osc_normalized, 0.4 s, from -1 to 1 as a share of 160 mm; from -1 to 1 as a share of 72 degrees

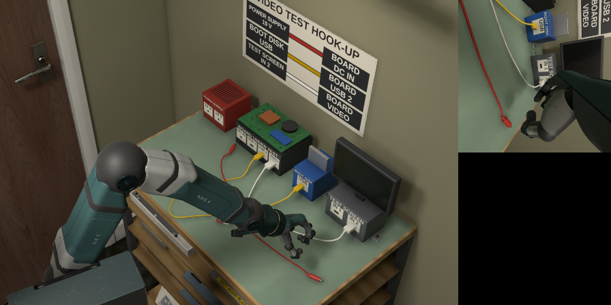R -14 -560 76, -49 -29 -82, 52 -85 -1, 11, tips 17 29 106, 18 65 108, 6 44 74. Base. Camera -831 38 1382, 65 -31 -70, -43 -90 0

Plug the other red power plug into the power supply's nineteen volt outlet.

[-0.214, -0.046, -0.232, -0.007, -0.004, -0.049, 0.76, 0.000, 0.000, 0.000, 0.000, 0.000, 0.000, 0.000, 0.000, 0.000, 0.000, 0.000, 0.000]
